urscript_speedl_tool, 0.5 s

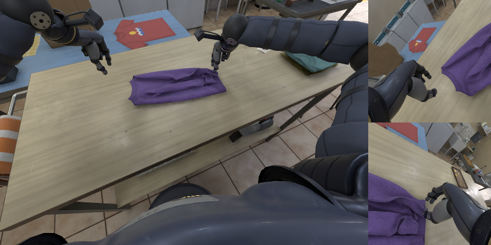R 138 386 535, -1 100 0, 8 0 100, 25, tips 15 27 124, 24 67 126, 6 67 125, -10 40 66, -22 40 59. L -263 293 408, 0 100 0, -2 0 -100, 18, tips 15 -24 125, 15 -70 126, 7 -44 75, -10 -40 66, -22 -39 60. Base. Head -15 58. Camera 1295, 0 85 53, 100 0 0

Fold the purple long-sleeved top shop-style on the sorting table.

speedl(in_tool([0.001, -0.006, 0.040, 0.00, 0.00, 0.01]), a=5) # right
rq_move(188) # right
set_thumb([0.000, 0.000, 0.000]) # right
set_index([0.000, 0.000, 0.000]) # right
set_middle([0.000, 0.000, 0.000]) # right
set_ring([0.000, 0.000, 0.000]) # right
set_little([0.000, 0.000, 0.000]) # right
speedl(in_tool([0.000, 0.000, 0.000, 0.00, 0.00, 0.00]), a=5) # left
rq_move(207) # left
set_thumb([0.000, 0.000, 0.000]) # left
set_index([0.000, 0.000, 0.000]) # left
set_middle([0.000, 0.000, 0.000]) # left
set_ring([0.000, 0.000, 0.000]) # left
set_little([0.000, 0.000, 0.000]) # left
set_base([0.000, 0.000, 0.000])
set_head([0.00, 0.00])
